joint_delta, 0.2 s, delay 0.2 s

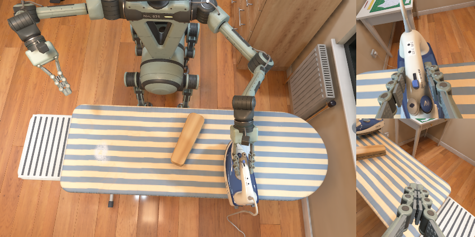R joints 112 73 -69 104 -73 74 3, 564 -280 1121, 67 47 -57, 57 -82 0, 0. L joints 83 44 -51 80 -133 79 31, 790 349 1003, 78 12 -61, 13 -99 -2, 35. Torso joints 233. Camera 946 107 1945, -34 0 -94, -4 100 1

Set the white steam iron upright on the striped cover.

R500503501503501499500501 L545479504491500536497465
